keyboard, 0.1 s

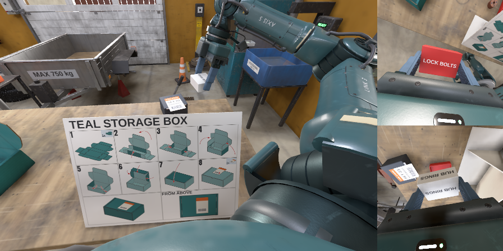R 44 220 468, -28 96 -10, 34 0 -94, 73. L -420 137 22, -6 97 25, 97 0 23, 79. Base. Head -38 42. Camera 480, 0 67 74, 100 0 0

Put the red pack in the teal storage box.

R> a5 r16 s20 q4 x5 L> x6
